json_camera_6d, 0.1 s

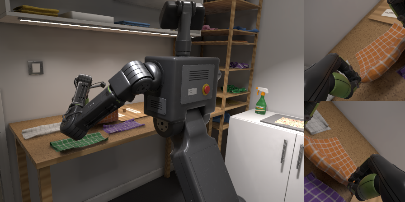R -236 44 1353, -3 98 22, -83 -15 54, 0, tips 16 36 123, 21 48 125, 3 45 125, -13 47 121, -28 49 109. L -378 68 1219, -3 97 23, 51 21 -83, 0, tips 16 -42 121, 22 -48 125, 6 -42 123, -13 -47 122, -28 -49 109. Base. Camera 453, 3 -98 -22
{"right": {"position": [-0.236, 0.044, 1.353], "rotation": [-0.561, 0.165, -0.812, -0.828, -0.148, 0.542], "gripper": 0.000, "thumb": [0.016, 0.036, 0.123], "index": [0.021, 0.048, 0.125], "middle": [0.003, 0.045, 0.125], "ring": [-0.013, 0.047, 0.121], "little": [-0.028, 0.049, 0.109]}, "left": {"position": [-0.378, 0.068, 1.219], "rotation": [0.857, -0.093, 0.506, 0.514, 0.211, -0.831], "gripper": 0.000, "thumb": [0.016, -0.042, 0.121], "index": [0.022, -0.048, 0.125], "middle": [0.006, -0.042, 0.123], "ring": [-0.013, -0.047, 0.122], "little": [-0.028, -0.049, 0.109]}, "base": [0.000, 0.000, 0.000]}

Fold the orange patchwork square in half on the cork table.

{"right": {"position": [-0.236, 0.046, 1.355], "rotation": [-0.575, 0.163, -0.802, -0.818, -0.150, 0.556], "gripper": 0.000, "thumb": [0.019, 0.066, 0.109], "index": [0.019, 0.028, 0.115], "middle": [0.005, 0.038, 0.120], "ring": [-0.013, 0.047, 0.121], "little": [-0.028, 0.049, 0.109]}, "left": {"position": [-0.379, 0.069, 1.223], "rotation": [0.862, -0.092, 0.499, 0.506, 0.212, -0.836], "gripper": 0.000, "thumb": [0.019, -0.066, 0.109], "index": [0.019, -0.029, 0.116], "middle": [0.005, -0.038, 0.120], "ring": [-0.013, -0.047, 0.122], "little": [-0.027, -0.049, 0.109]}, "base": [0.000, 0.000, 0.000]}
